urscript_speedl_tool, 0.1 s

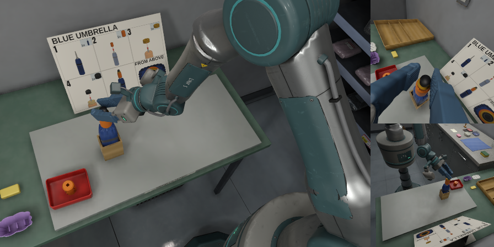R -155 711 479, -75 61 26, 33 0 95, 26. Base. Camera 1015, 10 85 52, 99 -12 0

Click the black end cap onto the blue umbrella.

speedl(in_tool([0.000, 0.000, 0.000, 0.00, 0.00, 0.00]), a=5)
rq_move(141)
set_base([0.000, 0.000, 0.00])
